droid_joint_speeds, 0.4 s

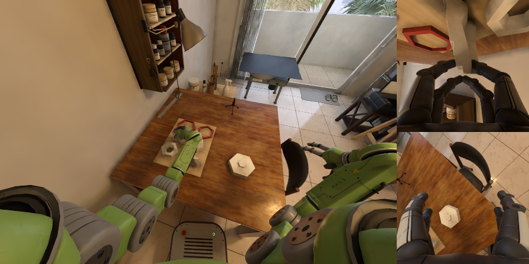R joints 54 -10 54 93 137 148 -131, 399 -520 327, 44 -15 -88, -81 -48 -33, 126, tips 18 -74 147, 18 74 147, -18 74 147, -18 -74 147. L joints -19 21 9 59 -30 -72 -3, 702 164 138, 66 49 -57, -57 82 4, 22, tips 18 19 146, 18 -18 146, -18 -6 147, -18 5 147. Torso joints 824. Base. Camera 109 1 865, 63 2 -78, 4 -100 0

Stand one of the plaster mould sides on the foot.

[0.01, 0.00, 0.00, 0.00, 0.00, 0.00, 0.00, 0.00, 0.000, 0.000, 0.000, 0.000, 0.000, 0.000, 0.000, 0.000, 0.000, 0.000, 0.000, 0.000, 0.00, -0.05, 0.07, 0.09, 0.07, -0.09, -0.07, 0.97, 0.000, -0.043, -0.032, 0.000, 0.054, -0.050, 0.000, 0.051, -0.057, 0.000, -0.051, -0.057, 0.000, 0.000, 0.000, 0.000]
